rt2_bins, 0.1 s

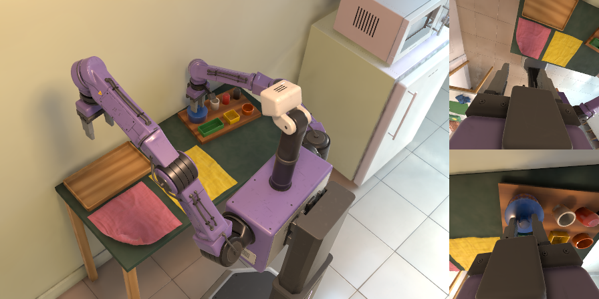R 642 -312 84, 0 0 -100, 0 -100 0, 32. L 518 272 535, 0 0 -100, -3 -100 0, 62. Base. Camera -324 854 1672, 36 -52 -78, -77 -63 7

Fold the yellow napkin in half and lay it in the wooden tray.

0 122 130 136 128 128 135 167 125 121 114 128 128 115 137 128 128 128
